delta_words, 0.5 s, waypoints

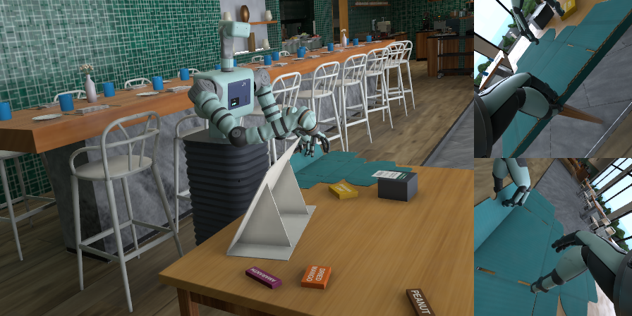R 310 541 1963, -1 100 -1, 79 2 62, 75, tips 13 -5 105, 18 83 106, 3 83 106. L 267 589 2135, -6 100 3, -73 -6 68, 2, tips 13 -32 104, 17 -46 105, 4 -47 105. Base. Camera 642, -3 26 96, 100 10 0

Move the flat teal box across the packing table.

R right 36 down 75 away 48 ccw 2 close 1t500500500i500500500m500500500 L down 1 tipaway 0 close 2t499492498i500507497m500500500 B500500500
